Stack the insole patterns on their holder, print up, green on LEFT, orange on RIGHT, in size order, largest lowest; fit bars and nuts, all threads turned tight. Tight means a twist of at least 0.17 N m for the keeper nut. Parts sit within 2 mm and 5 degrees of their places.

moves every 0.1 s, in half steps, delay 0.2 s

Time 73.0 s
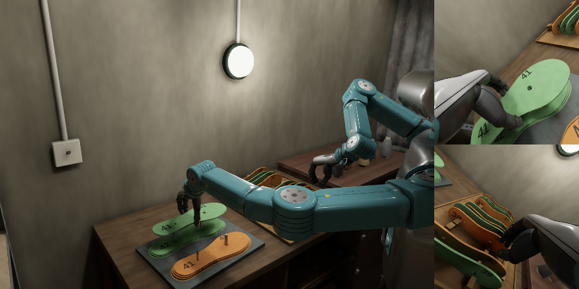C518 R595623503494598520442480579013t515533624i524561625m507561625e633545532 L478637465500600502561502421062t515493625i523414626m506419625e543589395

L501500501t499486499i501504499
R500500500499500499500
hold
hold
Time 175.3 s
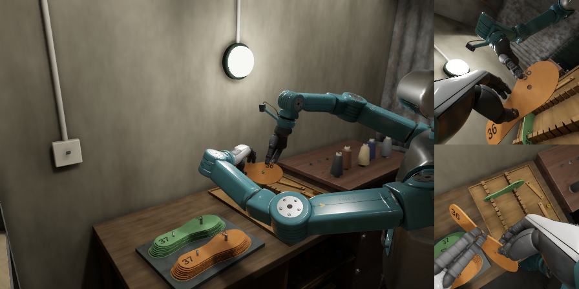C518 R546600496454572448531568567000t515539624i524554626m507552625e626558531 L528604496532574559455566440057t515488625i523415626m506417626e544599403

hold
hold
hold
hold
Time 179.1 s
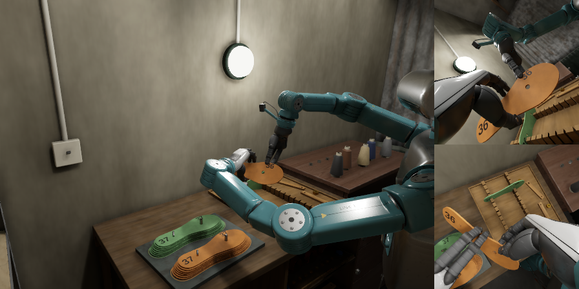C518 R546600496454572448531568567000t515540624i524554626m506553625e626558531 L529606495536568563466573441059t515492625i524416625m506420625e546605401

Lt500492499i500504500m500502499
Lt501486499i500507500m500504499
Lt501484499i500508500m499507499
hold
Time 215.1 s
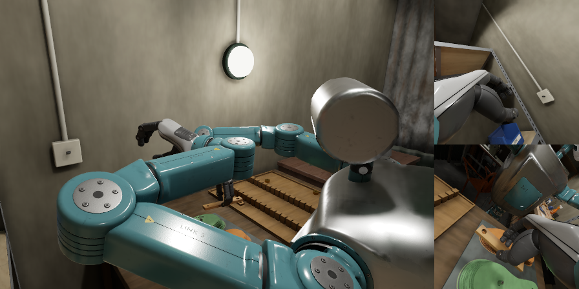C518 R506626474501600498547498412017t515530624i524562625m506562625e560576486 L464561413430555545557581490031t515476624i524430625m506430625e462558336

B500500501
B503497510
B508493527
R499500501 B512490544
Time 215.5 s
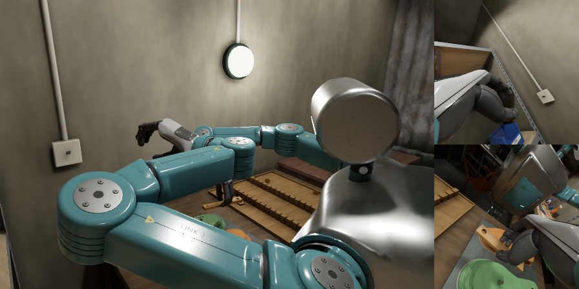C518 R505625473501600498547498412017t515530624i524562625m506562625e558576486 L463560412429555544558581491031t515476624i524430625m506430625e462558335

B515487554
B516486557
B515488553
R500500500 B512491541
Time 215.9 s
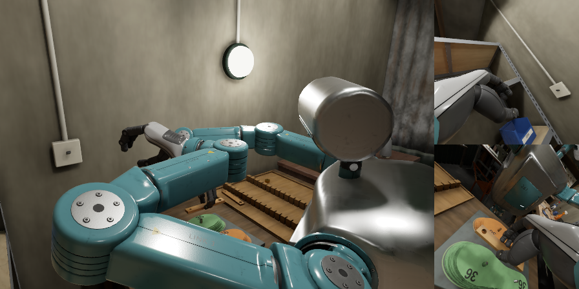C518 R487625468501600499561498420017t515530624i524562625m506562625e537576489 L455561401423555533558581500031t515476624i524430625m506430625e466558324

B507495523
hold
hold
hold
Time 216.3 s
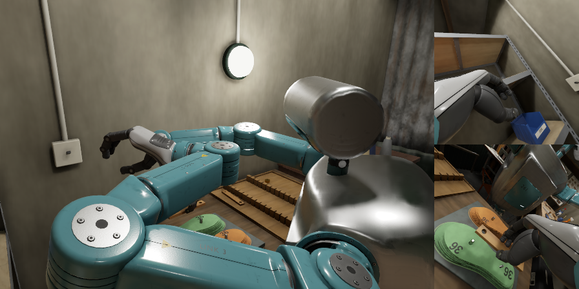C518 R477626464502600499567498426017t515530624i524562625m506562625e526576488 L451561394421555526558581504031t515476624i524430625m506430625e469558319

hold
hold
hold
R500492500
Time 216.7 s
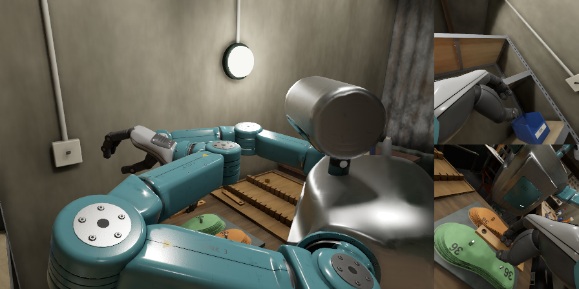C518 R478625464501600499567498426017t515530624i524562625m506562625e526576488 L451561394421555526558581504031t515476624i524430625m506430625e469558319

R500490500
R500514500
R501542501500498500500
R501558501
R500558500
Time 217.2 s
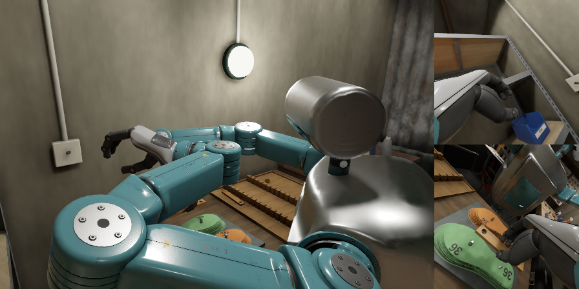C518 R478627464501600499567498426017t515530624i524562625m506562625e526578488 L451560394421555526558581504031t515476624i524430625m506430625e469558319

R501538499
hold
R500500500
hold
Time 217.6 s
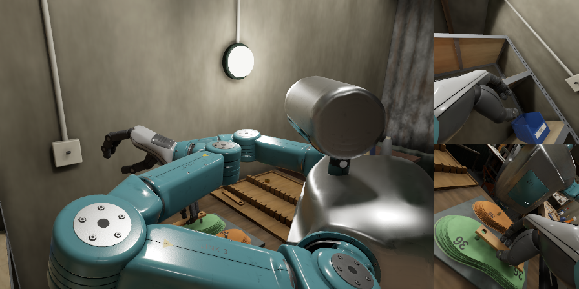C518 R478637464501600499567498426017t515530624i524562625m506562625e526583489 L451561394421555526558581504031t515476624i524430625m506430625e469558319

hold
R499502501
R499504501500498500500
R499506501
R500506500501498501500
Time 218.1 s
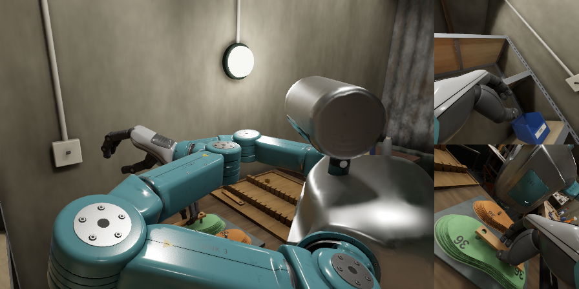C518 R478637464501600499568498426017t515530624i524562625m506562625e526583488 L451561394421555526558581504031t515476624i524430625m506430625e469558319

R500508500
R500512500m500493498
R500512500
R500510500
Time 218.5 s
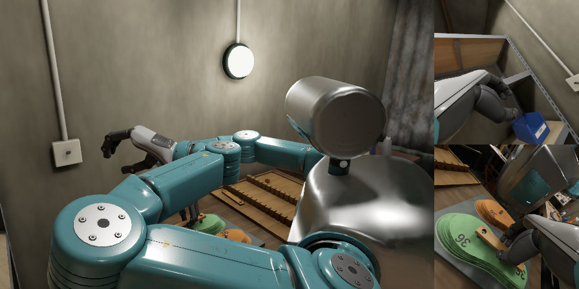C518 R478639464501600499568499427017t515530624i524562625m506562625e526584488 L451560394421555526558581504031t515476624i524430625m506430625e469558319

hold
hold
hold
R500504500e499494499
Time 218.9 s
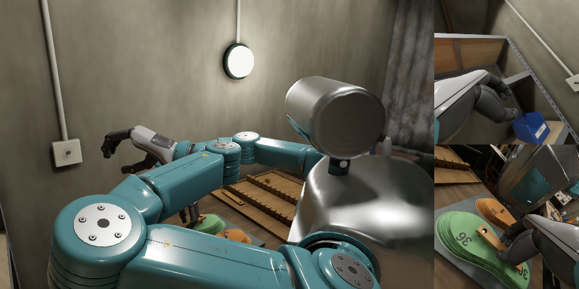C518 R478640464501600499568499427017t516530624i524562625m507562626e526584488 L451561394421555526558581504031t515476624i524430625m506430625e469558319

R500508500t500511497i499494498m499495498
R500508500t500504499i500498499m500498499
R500508500t500499500i500501500m500501500
R500506500t500499500i500501500m500501500
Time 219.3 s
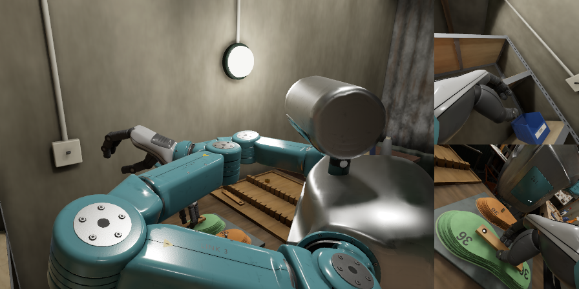C518 R478641464501600499568499427018t515530624i524562625m506562626e526584488 L451561394421555526558581504031t515476624i524430625m506430625e469558319

Rt500498500i500502500m500502500
Rt500498500i500503500m500503500
R499494501t500495500i500506500m500507500
R500472503500502500500i500506500m500507500
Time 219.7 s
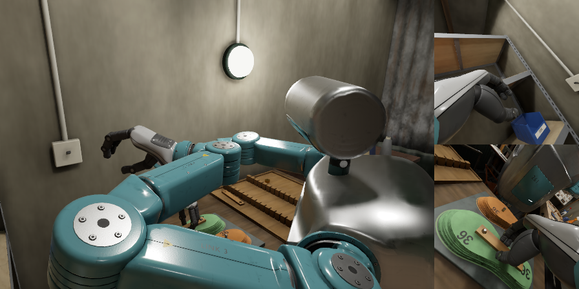C518 R478642464501600499568499427022t515527624i524565625m507565626e526584488 L451561394421555526558581504031t515476624i524430625m506430625e469558319

R503450508500506500500
R518446532500522500500
R531452559500542500500m500500499
R545464591500562500500e591480581
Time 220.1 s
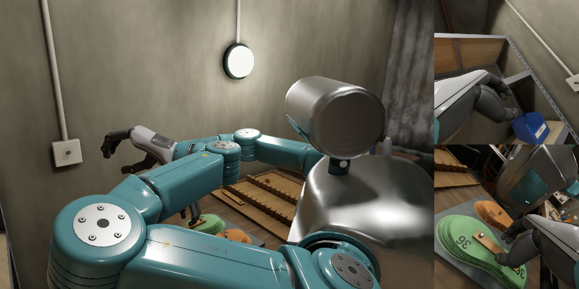C518 R479634467501600499563499422033t515523624i524571625m507572626e529581492 L451561394421555526558581504031t515476624i524430625m506430625e469558319

R555474610497576500500e617486585
R561482618497582500500e628492576
R561488618499584499500e627498559
R561498618500584500500e623506545
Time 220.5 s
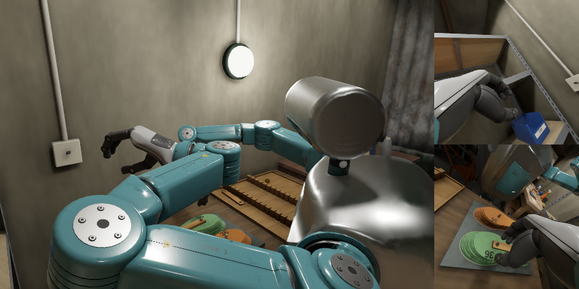C518 R490628488500600499515499401033t515523624i524571625m507571625e552578508 L451561394421555526558581504031t515476624i524430625m506430625e469558319

R561510618500584500500e619510531
R560520620500582500500e609512519
R560526617500582500500e601512509
R556534609500576500500
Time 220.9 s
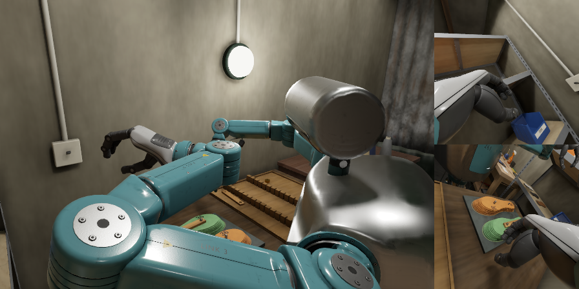C518 R503629514499600499455498411033t515523624i524571625m507571625e578579515 L451560394421555526558581504031t515476624i524430625m506430625e469558319

R548536596500566500500
R534532567500546500500
R519524536500526500500
R507514514
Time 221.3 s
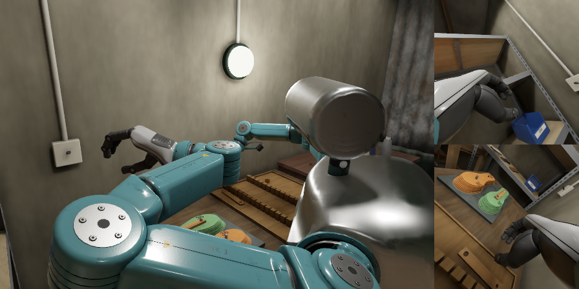C518 R513636533498600498419498442033t515523624i524571625m507571625e592582515 L451560394421555526558581504031t515476624i524430625m506430625e469558319

hold
R500500500501500501500
hold
hold
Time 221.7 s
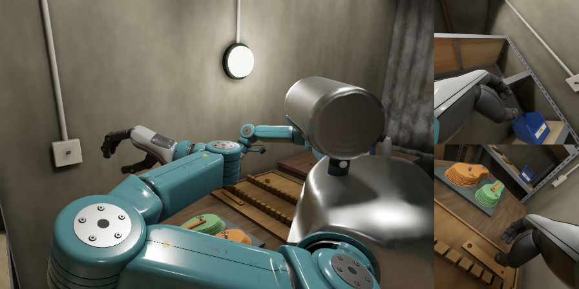C518 R514638535498600499416497446033t515523624i524571625m507571625e593583515 L451561394421555526558581504031t515476624i524430625m506430625e469558319

R499510499497500503500t500502500i500498500m500498500
R497522497495500506500t500504500m500499500
R497536497492500512500t500502500m500499500
R499544499491502513500t500504500i500498500m500498500
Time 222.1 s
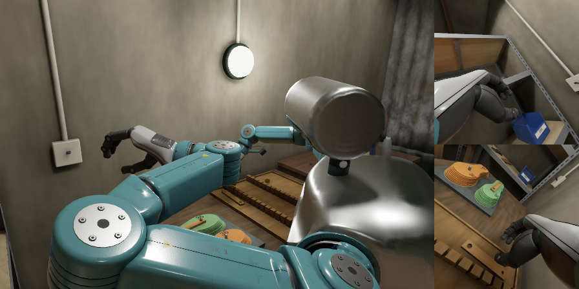C518 R514640535496600497416495446030t515525624i524569625m507570625e594583515 L451561394421555526558581504031t515476624i524430625m506430625e469558319

R500542500494502510500t500499500i500499500m500499500
R500532500i500501500
R500524500i500501500
R500518500
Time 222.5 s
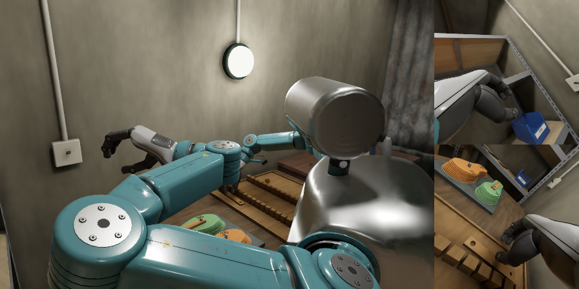C518 R513648534488599493416486447028t515526624i524568625m507569625e593586515 L451561394421555526558581504031t515476624i524430625m506430625e469558319

R500510500
R500506500
R497506497
R493506493
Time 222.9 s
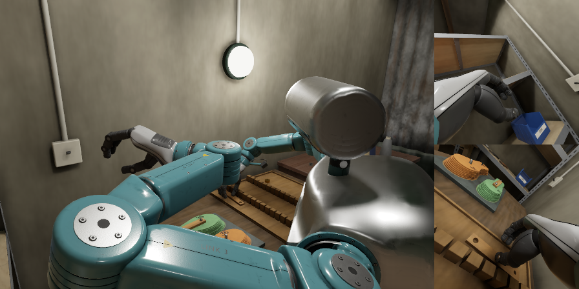C518 R513650534488599493416486447029t516525624i524569625m507569625e593586515 L451560394421555526558581504031t515476624i524430625m506430625e469558319

R488506489t499500500
R487506488
R491506492t500502500
R496502496
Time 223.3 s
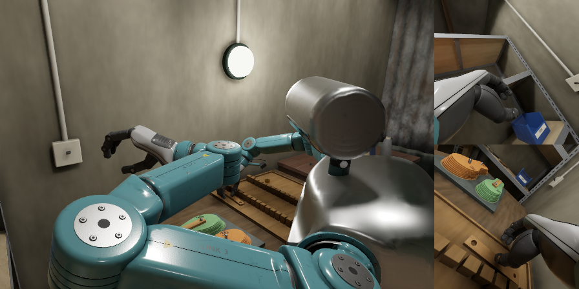C518 R511650533489599493416487447031t515523624i524569625m507569625e592586515 L451561394421555526558581504031t515476624i524430625m506430625e469558319

R506486500501500496500t500502500
R516468500504500493500
R524464500508500488500
R528476498510500485500
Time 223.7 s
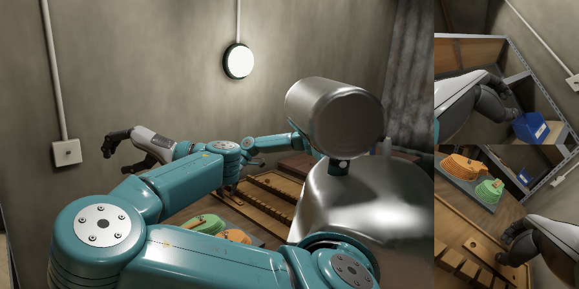C518 R512647533491599494416490447029t515525624i524569625m507569625e593585515 L451561394421555526558581504031t515476624i524430625m506430625e469558319

R518490500506500490500t500499500
R507496501
hold
hold
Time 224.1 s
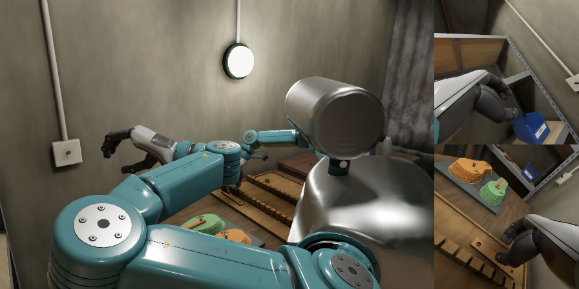C518 R517644533498600499416498446029t515525624i524569625m507569625e596584514 L451561394421555526558581504031t515476624i524430625m506430625e469558319

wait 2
R504502490499500501500
R509504478495500506500
R516508464492500512500
R520512453491500513500
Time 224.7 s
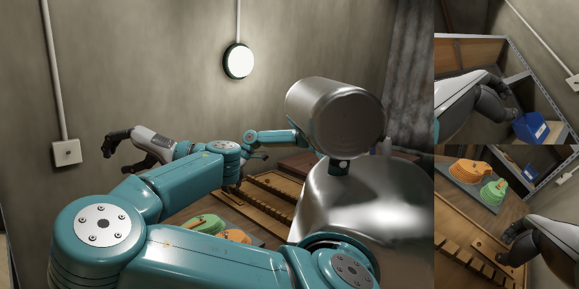C518 R517644531497600498416497446029t515525624i524569625m507569625e599584514 L451561394421555526558581504031t515476624i524430625m506430625e469558319

R518514462492500512500
R510516477
R504520490497500503500
R501522496
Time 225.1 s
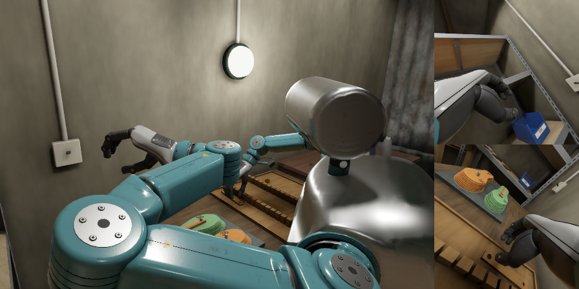C518 R520647523489599493416487447029t515524624i524569625m507569625e606585512 L451560394421555526558581504031t515476624i524430625m506430625e469558319

R501520499
R500514500
hold
hold
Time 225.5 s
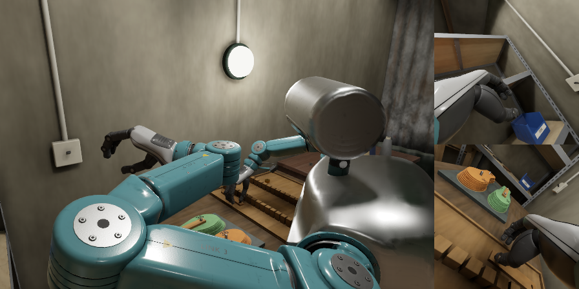C518 R521651522488599492416486447029t515525624i524569625m507569625e605585512 L451561394421555526558581504031t515476624i524430625m506430625e469558319

R497502497
R493502496
R488500492
R485500490
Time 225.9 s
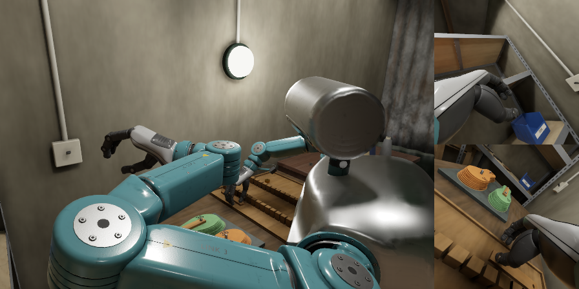C518 R520651522488599492416486447029t515524624i524569625m507569625e605585513 L451560394421555526558581504031t515476624i524430625m506430625e469558319

R487500491
R490500494
Rt501501500
R497498500
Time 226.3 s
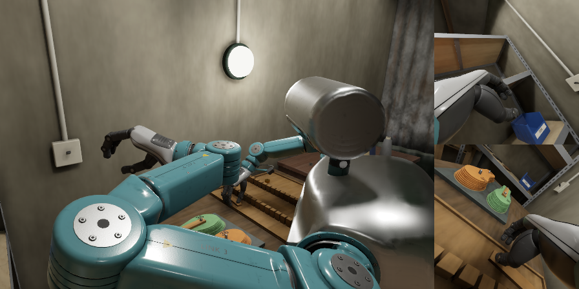C518 R517651520488599492416486447029t515524624i524569625m507569625e603585513 L451561394421555526558581504031t515476624i524430625m506430625e469558319

R499484501
R499470504501502499500
R500472518503506497500
R501482533504512493500
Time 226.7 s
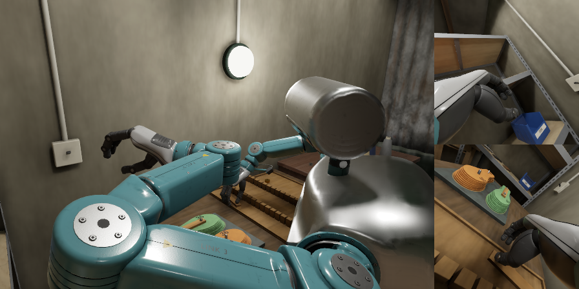C518 R517649520488599492416486447029t515525624i524569625m507569625e604585513 L451561394421555526558581504031t515476624i524430625m506430625e469558319

R499488547505516488500
R497488551506518487500
R497492543506516490500
R497494527505510494500
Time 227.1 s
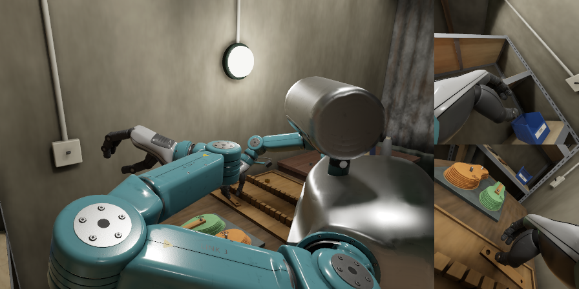C518 R517645528494600496411493455029t515525624i524569625m507569625e602585513 L451561394421555526558581504031t515476624i524430625m506430625e469558319

R498496514503506497500
hold
hold
hold
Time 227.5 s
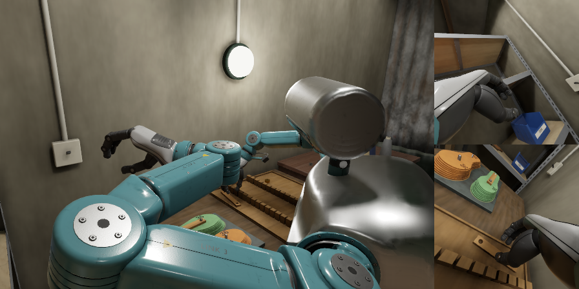C518 R517644533498600499408498461029t516525624i524569625m507569625e600584514 L451561394421555526558581504031t515476624i524430625m506430625e469558319

R500506500500496500500
R500512500500492500500
R500518500500490500500
R500520503500492500500
R501526501
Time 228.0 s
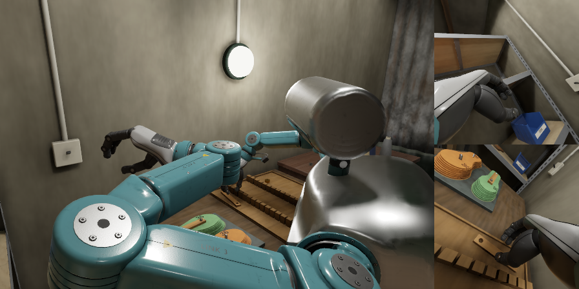C518 R517646533498600499409498458029t516525624i524569625m507569625e599585514 L451561394421555526558581504031t515476624i524430625m506430625e469558319

R500530500500498500500
R499528499
R500522500
R501514501t499499500
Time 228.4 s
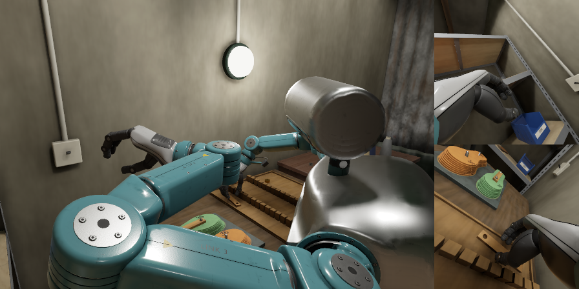C518 R517651533498600499411498455029t516525624i524569625m507569625e597586514 L451561394421555526558581504031t515476624i524430625m506430625e469558319

hold
Rt499497500
Rt499500500i500498500m500498500
Rt499503500i500495500m500496500
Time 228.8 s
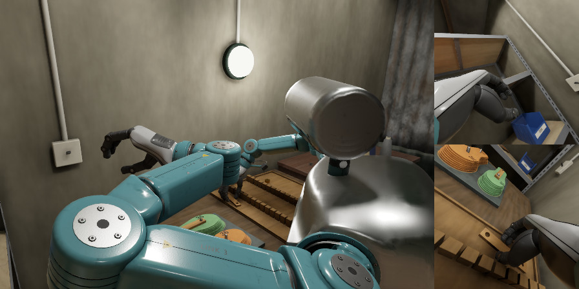C518 R516653533498600499411498455026t516527624i524569625m507569625e597586514 L451561394421555526558581504031t515476624i524430625m506430625e469558319

Rm500496500
Ri500495500m500496500
Rt500503500i500495500m500496500
Rt500498500i499500500m500498500
Rt500504499i499498499m500499499
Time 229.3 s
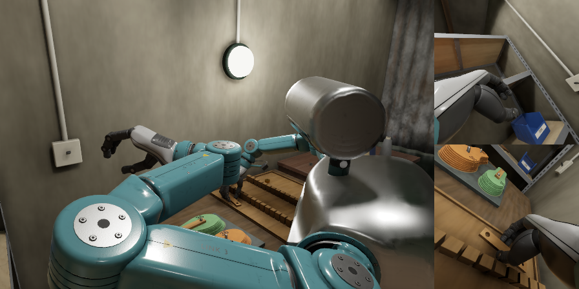C518 R517653533498600499411498455020t516529624i524564626m507564625e597586514 L451561394421555526558581504031t515476624i524430625m506430625e469558319

Rt500511497i499496498m499496498
Rt501515496i499493498m499494498
hold
Rt501514496i499493498m500494498
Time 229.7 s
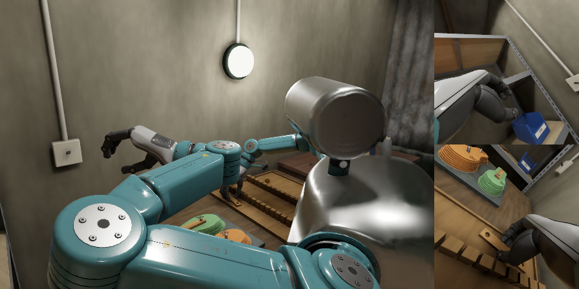C518 R517653533498600499411498455018t515530624i523563625m506563625e597586514 L451560394421555526558581504031t515476624i524430625m506430625e469558319

hold
Rt501514496
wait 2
R500484500
R498464496500498500500
R496444480501488501500
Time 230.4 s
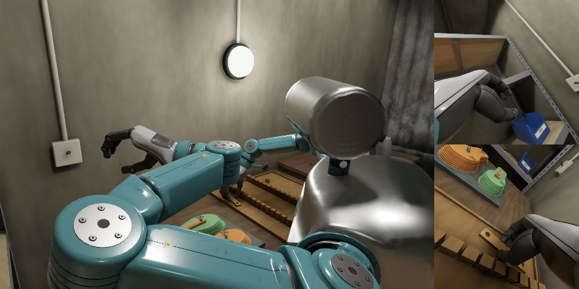C518 R517652533498600499411498455017t516531624i523563625m506563625e597586514 L451561394421555526558581504031t515476624i524430625m506430625e469558319

R493436456500476500500
R485444420500454500500
R478458389500436500500
R477464372499426499500
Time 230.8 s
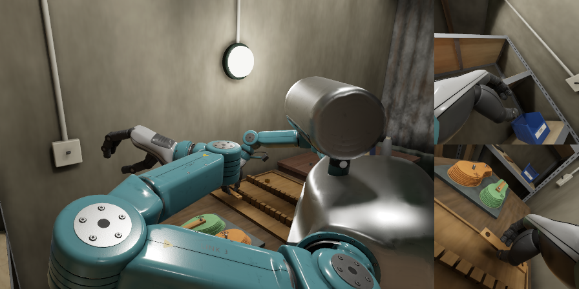C518 R515640524498600499421498439017t515531624i523563625m506563625e597584514 L451560394421555526558581504031t515476624i524430625m506430625e469558319

R476464367499422499500e435490507
R476470364500422500500e425488503
R476476364499422499500e415490500
R476488364497420500500e395494492
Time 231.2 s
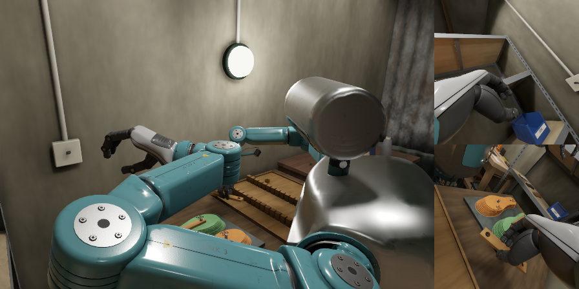C518 R510633496499600499465499406017t515531624i523563625m506563625e586583515 L451560394421555526558581504031t515476624i524430625m506430625e469558319

R475496366497420500500e384498483
R475502363499422499500e381500472
R476508367500424500500e373502457
R477514375500428500500e378504445
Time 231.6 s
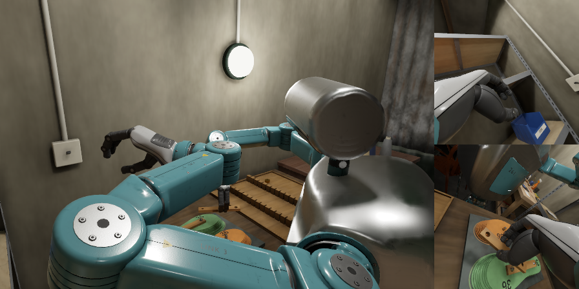C518 R505632467501600498523498403017t515531624i523563625m506563625e562582512 L451561394421555526558581504031t515476625i524430625m506430625e469558319

R481520389497436500500e387508437
R488520423497456500500
R492518458500478500500
R498510485500492500500
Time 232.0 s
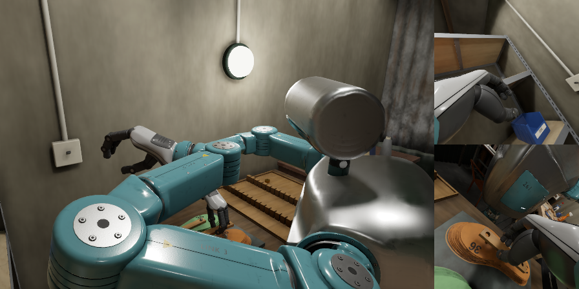C518 R500635445501600498564498423017t515531624i523563625m506563625e539583501 L451561394421555526558581504031t515476624i524430625m506430625e469558319

hold
R500500500499500501500t500514496m500493497
hold
R500502500
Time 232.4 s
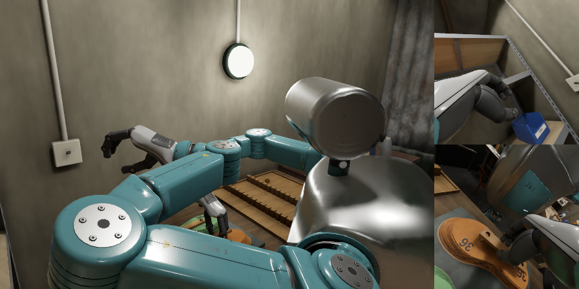C518 R500637442501600498567498426017t515531624i523563625m507563625e537584499 L451560394421555526558581504031t515476624i524430625m506430625e469558319

R500504500
R500504500501500501500
R499506501500500503500
R499506501
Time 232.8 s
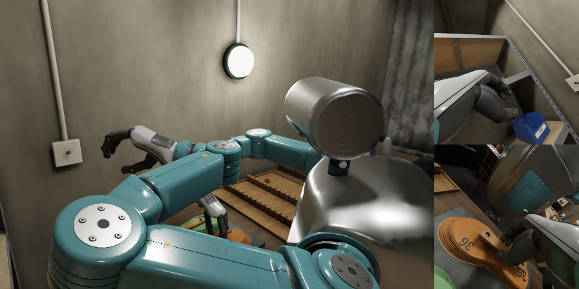C518 R500637442501600499567498426017t515531624i523563625m507563625e537584499 L451561394421555526558581504031t515476624i524430625m506430625e469558319

R500510500
R500512500
R500512500
R500508500
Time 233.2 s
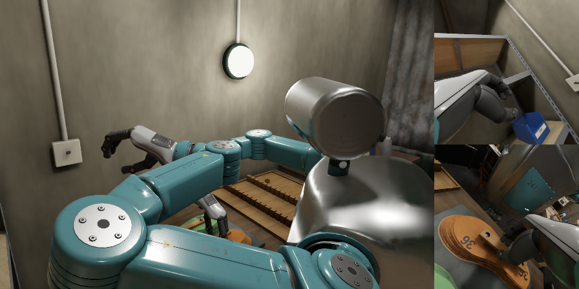C518 R500639443500600498567499426017t515531624i523563625m507563625e537585500 L451561394421555526558581504031t515476624i524430625m506430625e469558319

hold
R499502499
hold
hold
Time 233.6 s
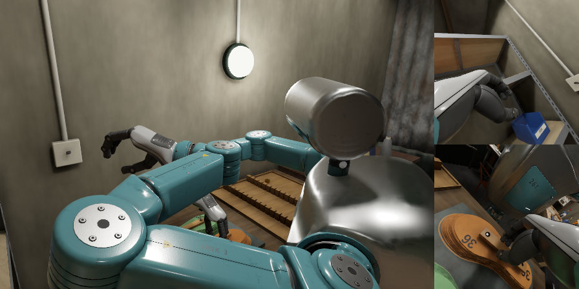C518 R500640443500600498567499425017t515531624i523563625m507563625e537586499 L451561394421555526558581504031t515476624i524430625m506430625e469558319

R500504500
R500508500t500511497i500495499m499495498
R500510500t500504499i500498499m500498499
R500510500t500499500i500501500m500501500
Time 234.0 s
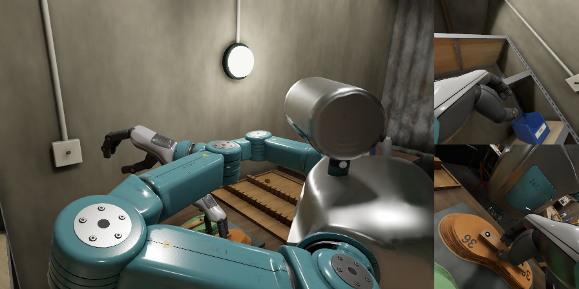C518 R500641443500600498567499425017t515531624i524563625m507563625e537586499 L451561394421555526558581504031t515476624i524430625m506430625e469558319

Rt500499500m500501500
R500502500t500498500i500502500m500502500
Rt500498500i500503500m500502500
R500496500t500495500i500505500m500505500
